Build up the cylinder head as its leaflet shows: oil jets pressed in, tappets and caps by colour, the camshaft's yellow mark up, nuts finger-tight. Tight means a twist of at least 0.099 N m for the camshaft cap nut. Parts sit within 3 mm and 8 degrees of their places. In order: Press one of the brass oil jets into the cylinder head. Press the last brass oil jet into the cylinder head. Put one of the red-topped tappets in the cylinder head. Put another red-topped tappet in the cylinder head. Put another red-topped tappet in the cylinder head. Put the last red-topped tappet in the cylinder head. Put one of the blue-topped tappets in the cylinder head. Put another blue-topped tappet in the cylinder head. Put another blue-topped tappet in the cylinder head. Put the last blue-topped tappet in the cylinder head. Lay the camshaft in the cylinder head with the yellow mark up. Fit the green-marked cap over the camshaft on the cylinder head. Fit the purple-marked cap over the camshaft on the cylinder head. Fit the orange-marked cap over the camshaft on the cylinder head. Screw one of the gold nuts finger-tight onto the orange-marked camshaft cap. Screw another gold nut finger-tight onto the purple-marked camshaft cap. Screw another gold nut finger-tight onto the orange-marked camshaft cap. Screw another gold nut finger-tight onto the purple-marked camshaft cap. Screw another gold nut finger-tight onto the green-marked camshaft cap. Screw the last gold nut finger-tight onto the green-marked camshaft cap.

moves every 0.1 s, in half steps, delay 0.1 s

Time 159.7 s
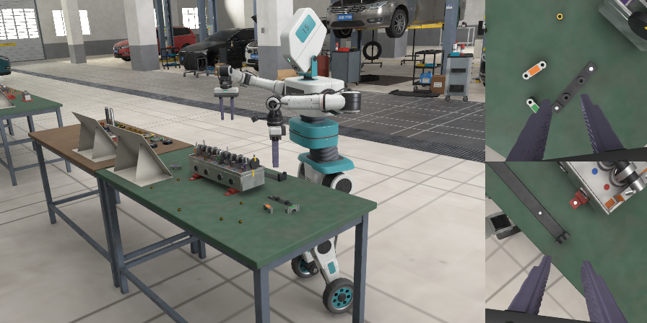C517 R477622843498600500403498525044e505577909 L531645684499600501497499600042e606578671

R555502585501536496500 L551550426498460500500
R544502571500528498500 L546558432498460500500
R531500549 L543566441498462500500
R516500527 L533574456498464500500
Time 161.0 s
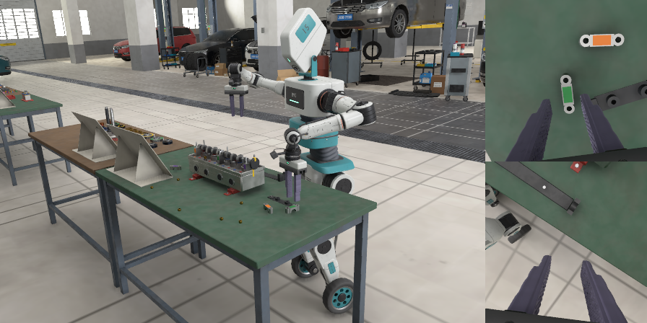C517 R488623859500600501410499543044e518581922 L544673665500600500451500587042e617588671

hold
R498500500 L498500498
hold
R498502502 L498502500
hold
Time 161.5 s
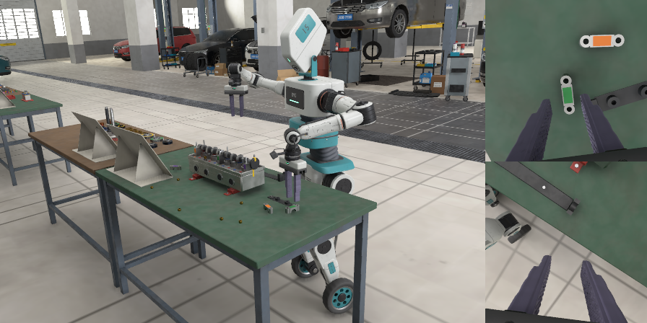C517 R488623859500600501410499543044e517581922 L544674665500600500451500587042e617588671

R500500500
hold
L498510502
L498522502500502500495
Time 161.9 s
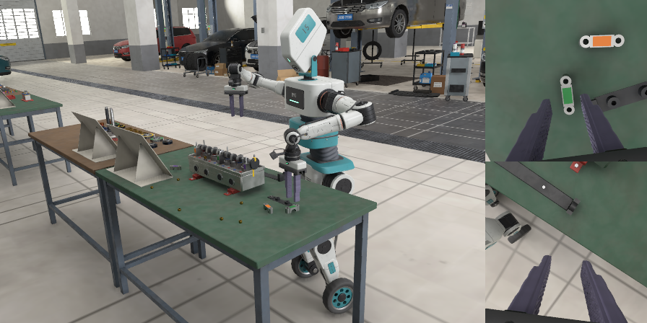C517 R488623859500600501410499543044e517581922 L543675665500600500451500587042e616588671

L498534500500504500500
L498540500502504500487
L498532502
L500520502500502500500
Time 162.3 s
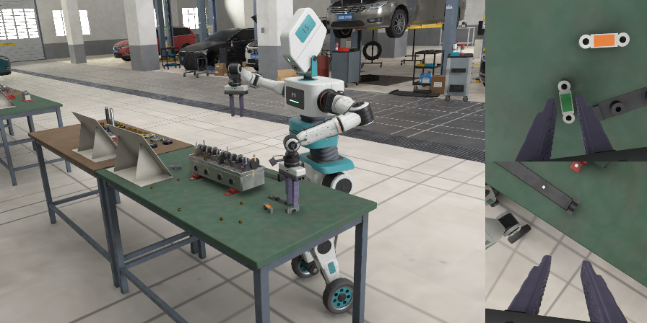C517 R488623859500600501410499543044e517581922 L543682665500600501453499588029e613589671

L500508500
hold
hold
L500500500500500500470
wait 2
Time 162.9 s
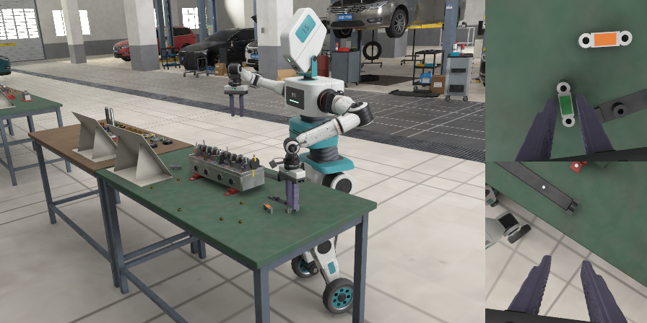C517 R488623859500600501410499543044e517581922 L543683665500600500454500589029e613589671

hold
hold
hold
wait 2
L498478500
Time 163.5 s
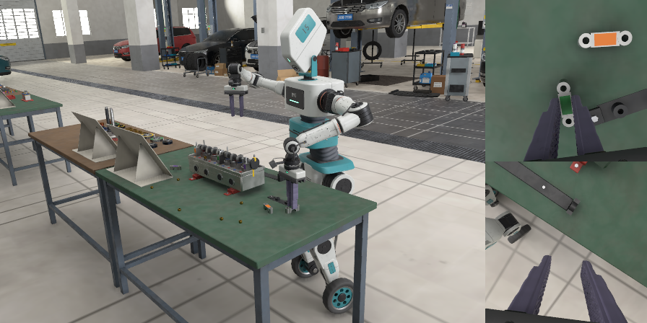C517 R488623859500600501410499543044e517581922 L543683665500600500454500589017e613589671

L497454504
L490428515500498500500
L480410527500496500500
L468408542500494500500
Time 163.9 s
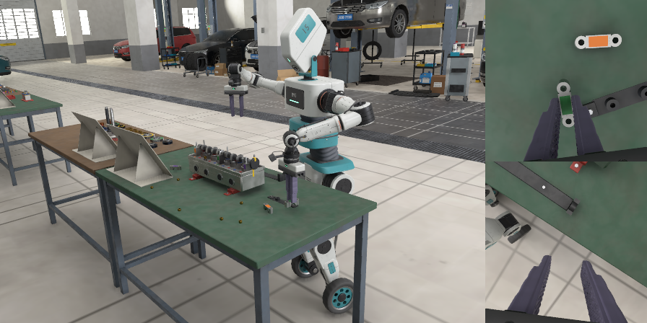C517 R488623859500600501410499543044e517581922 L542671667500600500453500588017e615587671

L458418557
L452428564500496498500
L450432568500494498500e445464500
L447438571e437458505
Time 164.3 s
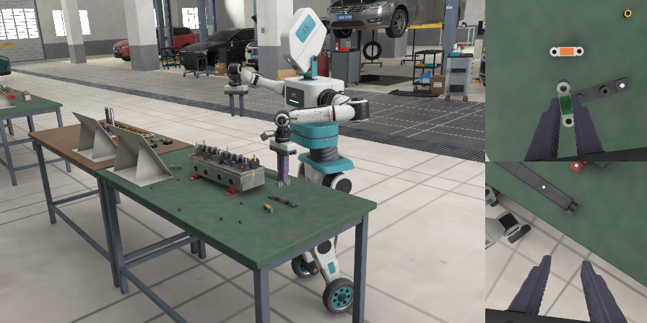C517 R488623859500600501410499543044e517581922 L533654680500600500449500586017e605581671

L445442573502496500500
L443448577502496500500
L440454578502496500500
L440462582500494500500
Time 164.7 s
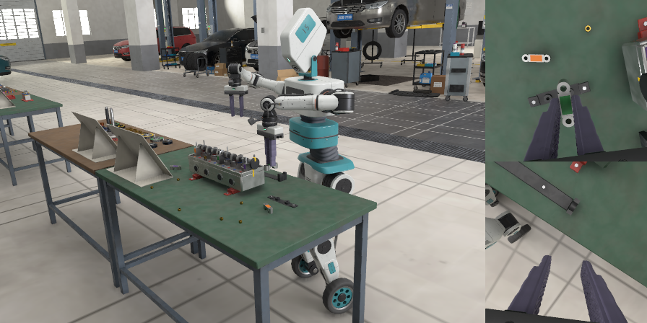C517 R488623859500600501410499543044e517581922 L520641696500600500447500585017e590573674

L439468584500494502500e421464531
L437476584500496502500e422466537
L435480584502496502500e421472543
L435488586502496500500
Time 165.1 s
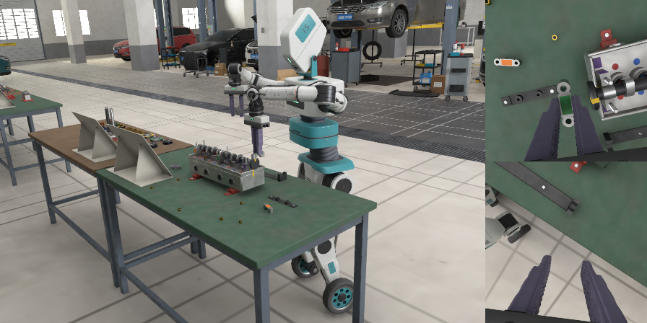C517 R488623859500600501410499543044e517581922 L507635715500600499443501582017e572566683

L435492586500496502500
L435498588500496502500
L435498588502496502500e426492564
L435500586502496502500e429494571
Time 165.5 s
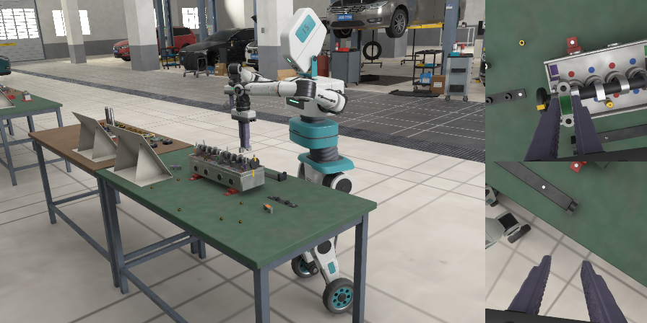C517 R488623859500600501410499543044e517581922 L491634737501600500440500580017e554564696

L435500586500494502500e434496577
L435500588500494502500
L435500586500496502500
L438500582
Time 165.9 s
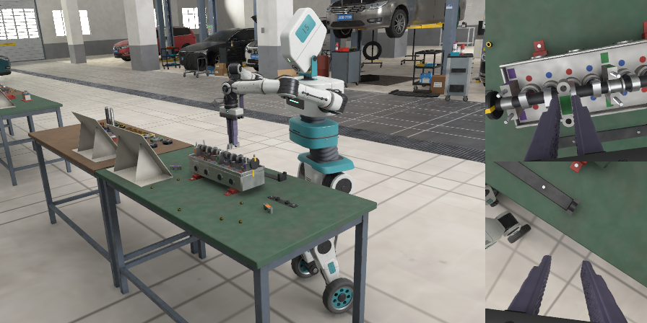C517 R488623859500600501410499543044e517581922 L477634756501600500437501578017e540565715

L445502573500498502500
L463510547
L481520521
L491514505502500502500
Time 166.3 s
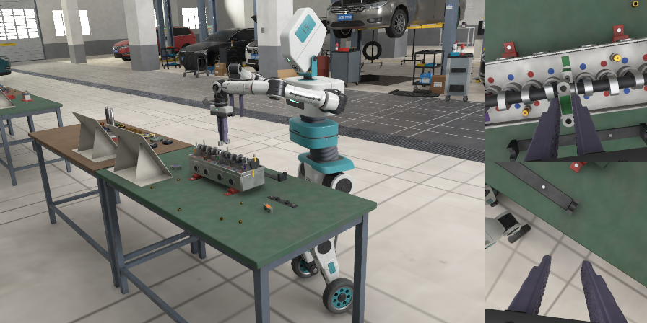C517 R488623859500600501410499543044e517581922 L470635767500600499436501577017e533569729

L498504498
L500500498
hold
hold
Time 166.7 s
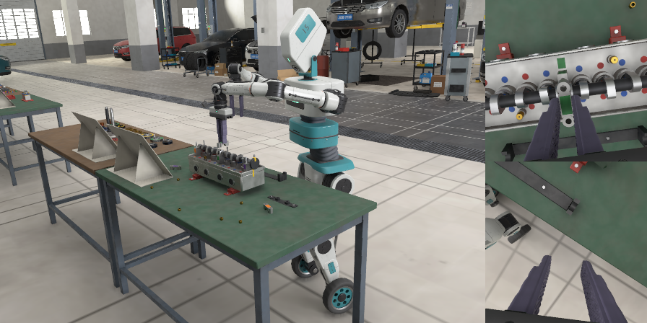C517 R488623859500600501410499543044e518581922 L469637768500600500436500577017e533569728

L502500498
L503502496
L503504496
L502508498e500496500
L500510500
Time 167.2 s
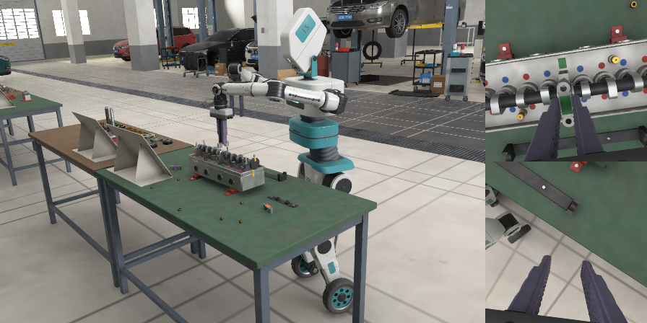C517 R488623859500600501410499543044e518581922 L470638767500600500436500577017e534569728

L500508500
L500510500
L500510500
L500510500
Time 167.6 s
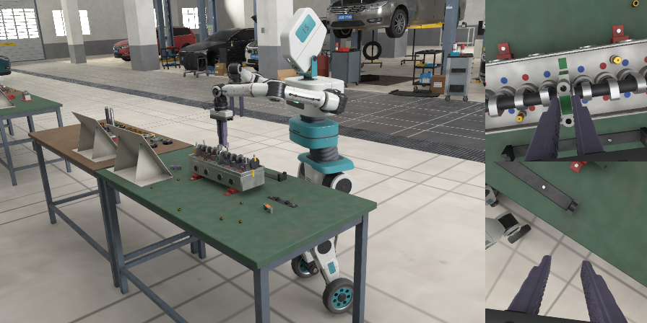C517 R488623859500600501410499543044e518581922 L469640767500600500436500577017e534570727

L500510500
L500510500
L500508500
L500508500
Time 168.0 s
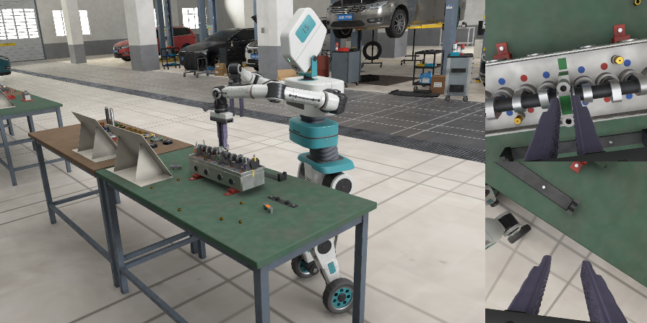C517 R488623859500600501410499543044e518581922 L469642767500600500436500577017e533571727

L500510500
L500510500
L500510500
L500510500
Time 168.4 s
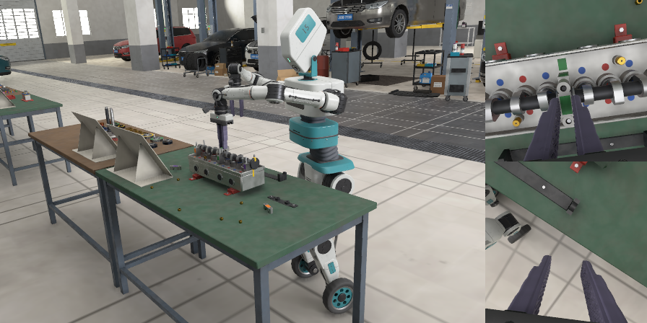C517 R488623859500600501410499543044e518581922 L469644767500600500436500577017e533572727

L500510500
L500508500
L500508500
L500510500
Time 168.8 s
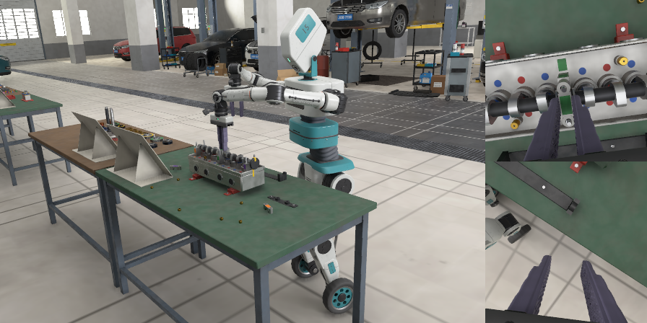C517 R488623859500600501410499543044e518581922 L469646767500600500436500577017e533573727

L500512500
L500516500
L500500500
hold
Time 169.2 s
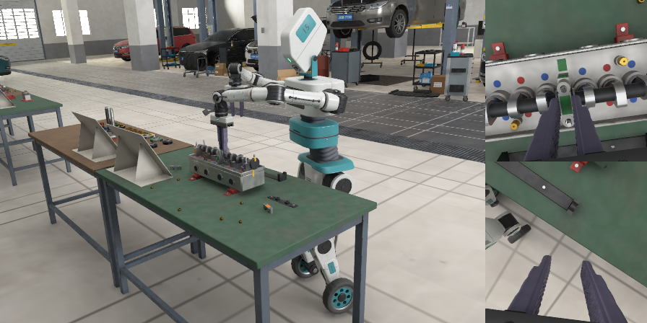C517 R488623859500600501410499543044e518581922 L469646767500600500436500577017e533573727

hold
hold
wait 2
L500500500500500500510
L500500500500500500507
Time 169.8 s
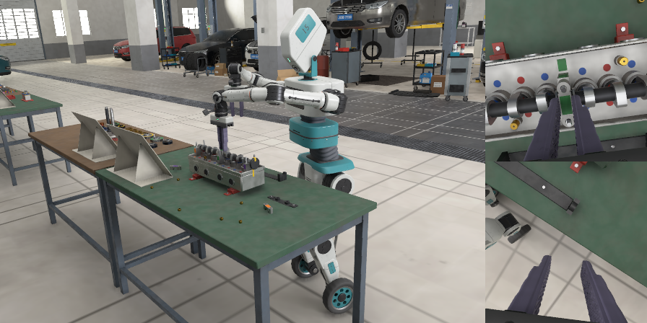C517 R488623859500600501410499543044e518581922 L469646767500600500436500577017e533573727

hold
hold
L500492500
L500474500
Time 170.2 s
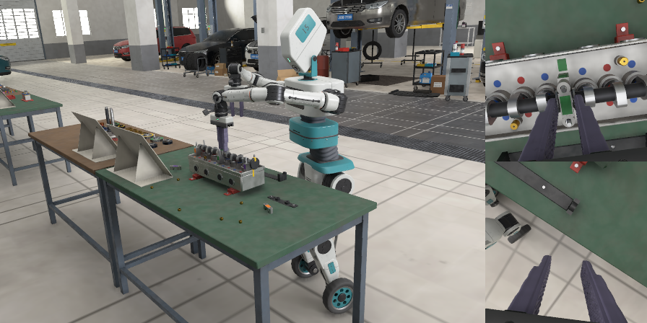C517 R488623859500600501410499543044e518581922 L469646767500600500436500577024e533573727

L500448500500502500500
L502420498500508500500
L514412490500516500500
L532420472500524500503e525454469
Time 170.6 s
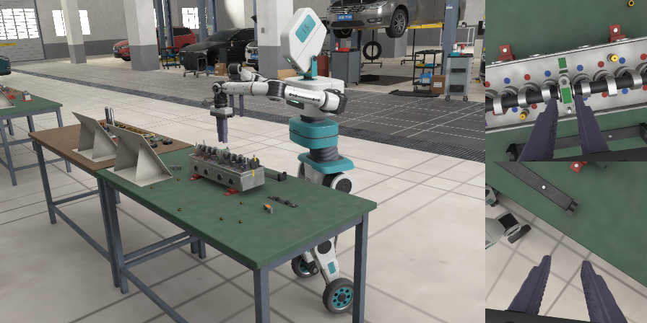C517 R488623859500600501410500543044e517581922 L471628765499600500443499582024e535566726

L553442453500530498507e539460441
L569472441500532498500e548476418
L576494434498532498504e555490409
L578500432498532500500e559498412
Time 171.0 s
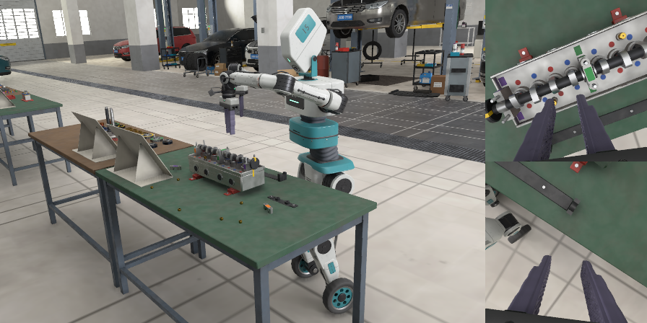C517 R488623859500600501410500543044e518581922 L486623752499600499465500594036e545560710

L578500434500532498505e564502418
L578502432500532498500e567506425
L578502432500532498503e570510431
L578502432500532498500e574514436
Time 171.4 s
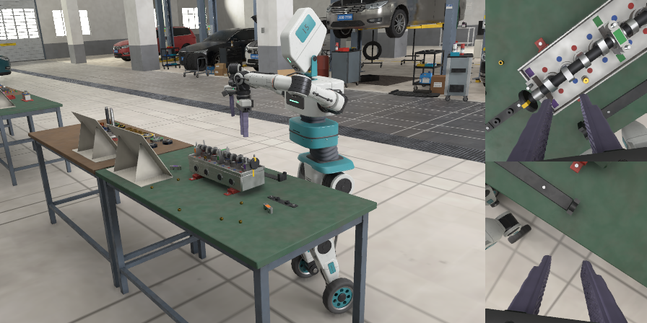C517 R488623859500600501410500543044e518581922 L503623737498600500489500599044e560561692

L578502432499532496500e575516442
L578500432498532498500
L578500432498532498500
L578502432500532498500
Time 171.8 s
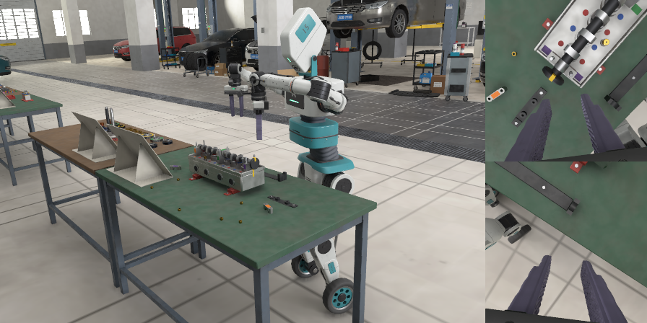C517 R488623859500600501410500543044e518581922 L518623724499600500510501599044e578566680

L578502432500532498500
L578500432498532498500
L576500434498530498500
L572502438498528498500
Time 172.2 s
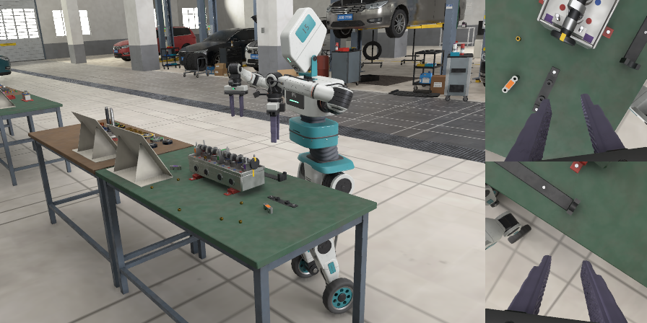C517 R488623859500600501410500543044e518581922 L536623708499600500536501593044e598574673

L560502448498522498500
L542500464
L523500481500502498500
L509500493
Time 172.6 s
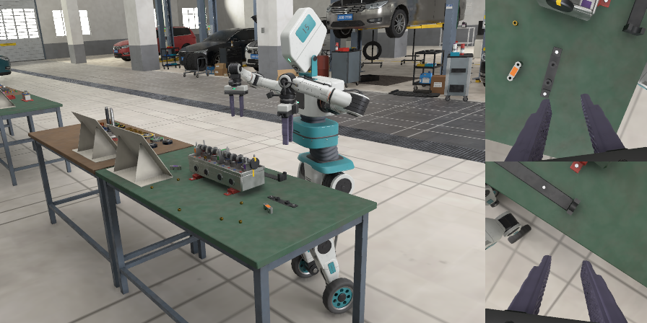C517 R488623859500600501410500543044e518581922 L544623701499600500543501590044e610579671

hold
hold
hold
B500500504
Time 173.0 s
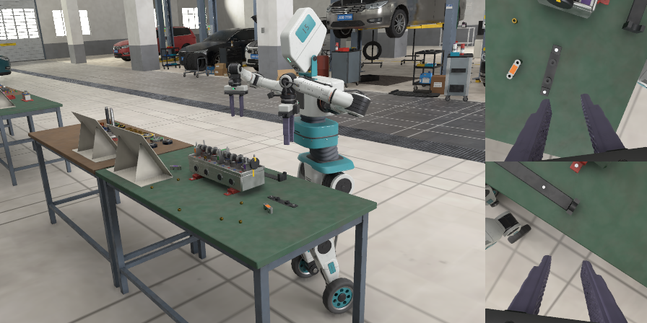C517 R488623859500600501410499543044e518581922 L544623701499600500543501590044e610579671

B500500512
B500500522
L500502498 B500500531
R500500498 B500500540
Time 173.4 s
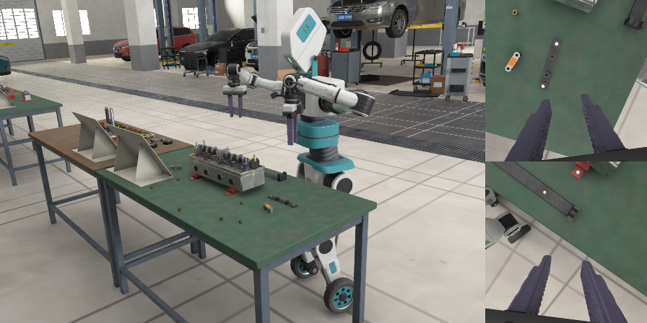C517 R485623852500600501407499538044e511581917 L551623698499600500537501593044e618579672

L502500498 B500500548
B499500555
R500500498 B499500561
B500500567
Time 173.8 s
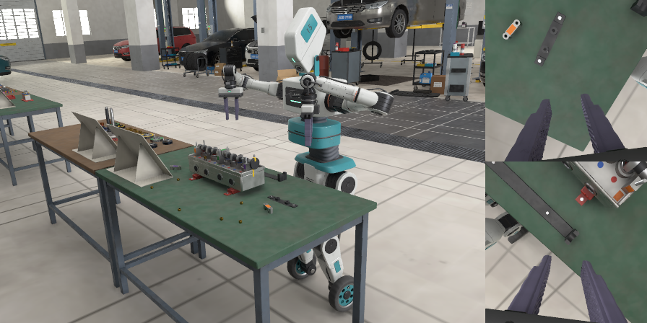C517 R479623830500600501402500519044e494581902 L574623691499600500519501598044e641579678

B500500572
B499500575
R500498500 L502500500 B499500578
B500500580
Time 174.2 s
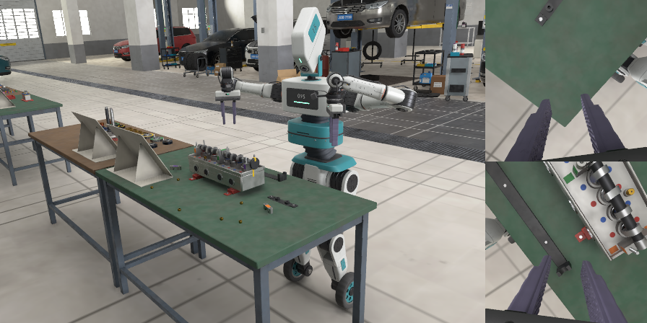C517 R478623802500600501400500496044e476581876 L602623689499600499495501600044e670579691

B500500580
B499500579
B499500578
B500500575
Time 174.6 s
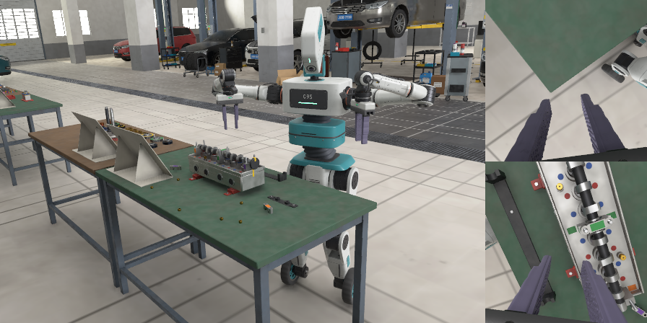C517 R483623773499600501404500472044e464581844 L631623694499600499471501596044e696579713

B500500571
B500500566
B499500560
B499500553
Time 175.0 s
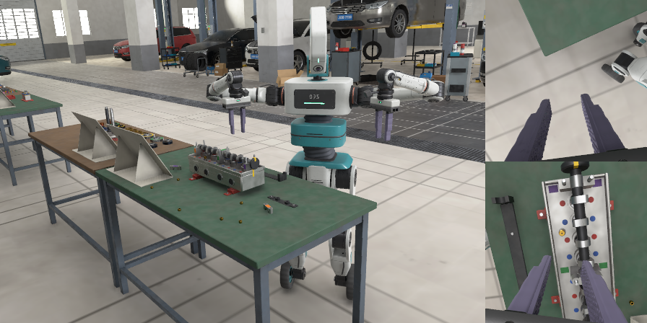C517 R491623754499600501410500456044e459581816 L651623701500600499455501589044e714579735

L498500500 B500500546
B500500537
R498502500 B500500529
B500500520
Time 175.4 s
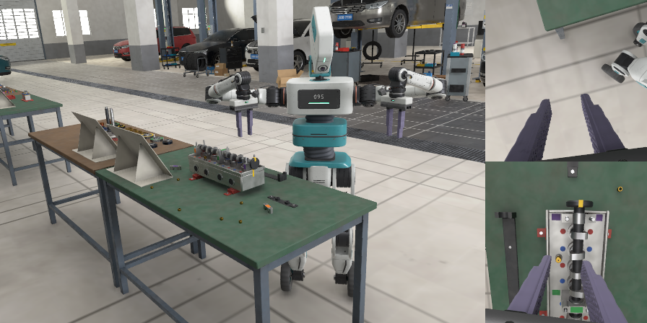C517 R498623742499600500416499445044e460581800 L663623708500600499445501583044e722579749

R500500502 B500500510
R498500502 L498500498
hold
L498500500
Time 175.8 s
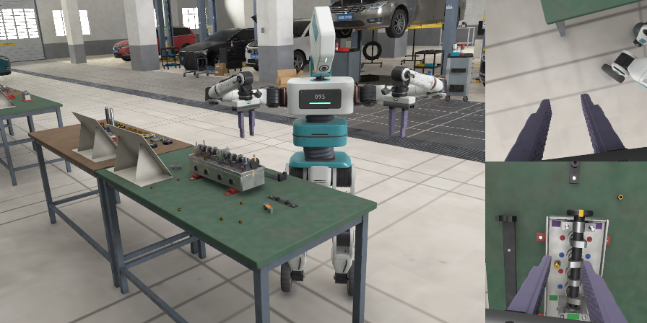C517 R499623740499600500417499444044e460581798 L665623709500600499443501582044e723579751

hold
hold
R486500516
R467500534500504500500
R448500553500522500500
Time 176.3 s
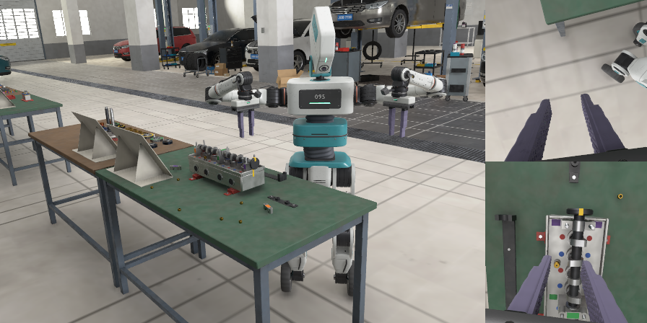C517 R496623744499600500416499445044e459583803 L665623709500600499443500582044e723579751

R436500566500540500500
R441500560500540500500
R455500548500530500500
R460500541502526500500
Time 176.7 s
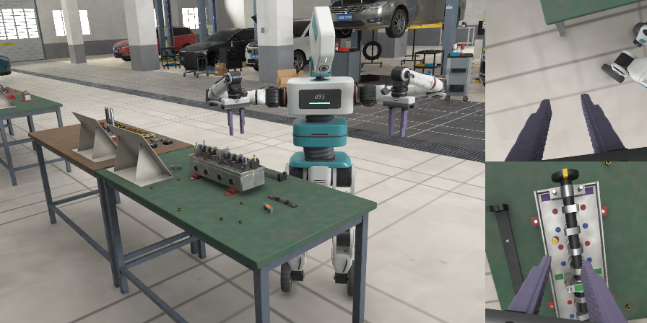C517 R484623757500600499405500469044e459588820 L664623709500600499443500582044e723579751

R457500544502530500500e510504558 Le500500502
R443500559500538500500e521500580
R431500573500546500500e527494593 Le498498500
R424500576500548500500e537486594
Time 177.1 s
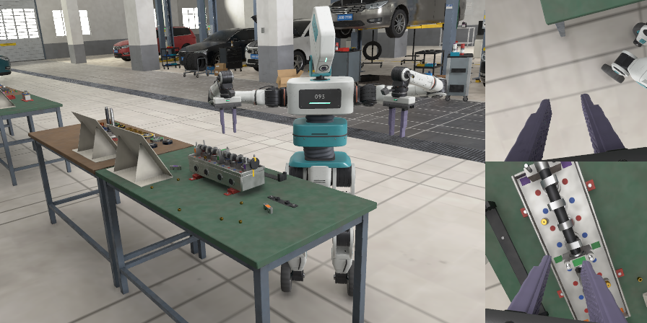C517 R474623767500600500400500492044e464588837 L665623709500600499443500582044e723579751

R423500574502550500500e542468587
R421500570502550500500e545454577
R419500569502550502500e549442566
R416500567500548502500e549438553
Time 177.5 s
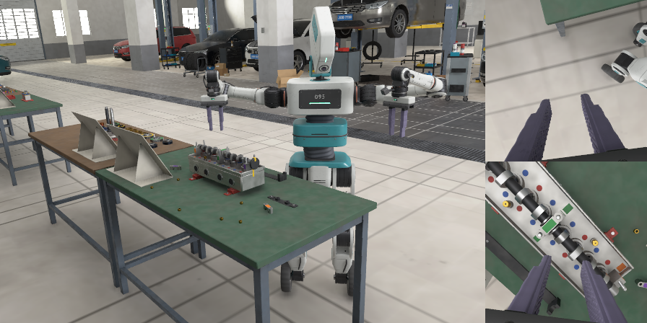C517 R457623784501600500405501530044e474579854 L665623709500600499443501582044e723579751

R414500562500548502500e542438534
R411502560500550502500e524460516
R411508558500550502500
R411520556500550502500
